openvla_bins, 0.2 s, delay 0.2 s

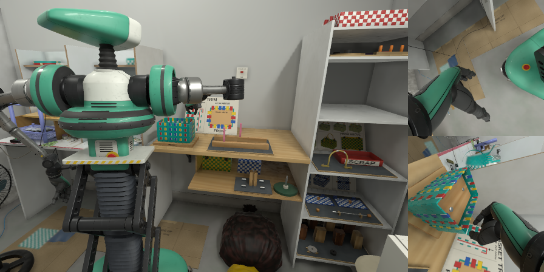R -76 -154 1420, 9 58 81, -97 -13 21, 6, tips 15 31 125, 15 63 126, 6 42 72, -10 39 64, -22 39 58. L -723 331 1083, 0 98 -22, 2 -22 -98, 96, tips 15 12 123, 21 -106 124, 4 -106 125, -13 -107 122, -28 -104 102. Base. Camera 1281, 0 -95 -30

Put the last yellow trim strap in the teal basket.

128 119 110 128 128 128 65 128 128 128 128 129 128 128 128 128 128 129 129 128 128 128 128 128 128 128 128 128 255 128 128 128 128 128 128 128 128 128 128 128 128 128 128 128 128 128 128
